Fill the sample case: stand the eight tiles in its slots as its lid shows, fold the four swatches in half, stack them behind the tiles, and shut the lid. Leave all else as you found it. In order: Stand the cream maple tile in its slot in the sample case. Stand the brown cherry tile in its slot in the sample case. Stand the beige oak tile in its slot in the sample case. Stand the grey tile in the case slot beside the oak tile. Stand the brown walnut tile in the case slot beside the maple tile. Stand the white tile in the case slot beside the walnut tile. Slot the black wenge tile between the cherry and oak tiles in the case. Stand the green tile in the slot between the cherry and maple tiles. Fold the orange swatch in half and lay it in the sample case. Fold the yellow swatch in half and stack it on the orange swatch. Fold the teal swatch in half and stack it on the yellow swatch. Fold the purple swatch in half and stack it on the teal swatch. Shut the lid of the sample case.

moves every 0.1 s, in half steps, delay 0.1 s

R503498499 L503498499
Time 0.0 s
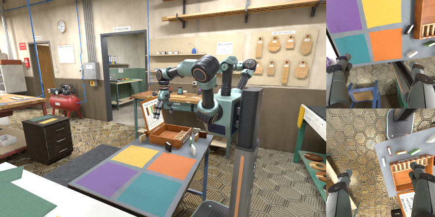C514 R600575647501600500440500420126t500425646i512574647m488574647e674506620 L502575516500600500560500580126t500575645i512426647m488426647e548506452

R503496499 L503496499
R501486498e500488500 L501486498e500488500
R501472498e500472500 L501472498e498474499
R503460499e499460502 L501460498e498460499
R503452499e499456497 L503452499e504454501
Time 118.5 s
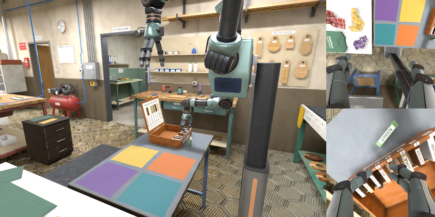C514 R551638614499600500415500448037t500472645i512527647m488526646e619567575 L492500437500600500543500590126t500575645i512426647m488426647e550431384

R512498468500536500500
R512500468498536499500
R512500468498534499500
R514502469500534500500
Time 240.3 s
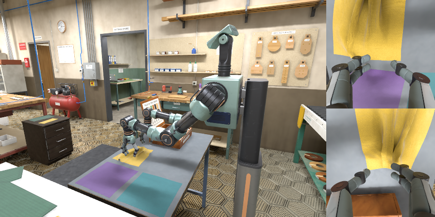C514 R474647570494600492409498542046t500468645i512531647m488531647e553594550 L451646522502600509591502458045t500532645i512469646m488470647e517595475

hold
hold
hold
hold
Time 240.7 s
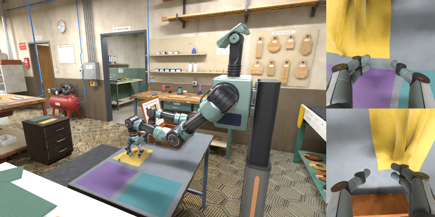C514 R475648569495600492409498542046t500468645i512531647m488531647e555593550 L452648521502600509591502458045t500532645i512469646m488469647e519594473

hold
R513488492
hold
hold
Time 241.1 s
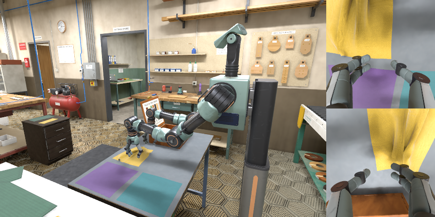C514 R476647568494600492409498542046t500468645i512531647m488531647e555593549 L454647520502600509591502458045t500532645i512469646m488469647e520594473

hold
hold
R499510502t500501500i500498500m500498500 L505510504t500498500i500501500m500502500
R499522504502500501500t500505500i500495500m500494500 L510524507t500497500
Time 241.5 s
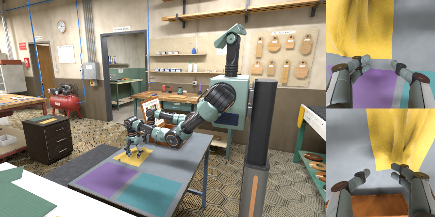C514 R475648569494600492409498542046t500468645i512531647m488531647e555593550 L453648521502600509591502458045t500532645i512469646m488470647e520594473

R496530507 L512532510t500491498i500506499m500506499
R494530506t500505500i500495500m500494500 L508530509t500497499i500502500m500502499
R496528505t500505500i500495500m500495500 L506528506499500502500t500502500m500499500
R499526502503502499500t500505500 L505526506i500498501
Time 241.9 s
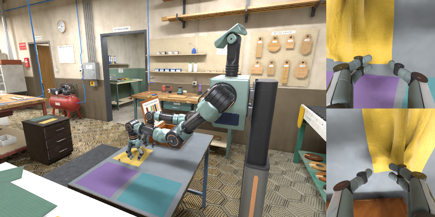C514 R474655571495600493409498542034t500474645i512525647m488524647e554591552 L454655523502600509591502458037t500527645i512472646m488473646e520594474

R502522501t500505499i500496499m500495499 L506522502t500503501
R501518498502500501500t500502500i500498500m500499500 L504518499
R502516501t500506498i500495499m500494498 L503516499
R502514501t500500501i500500501m500501500 L503514499498500499500
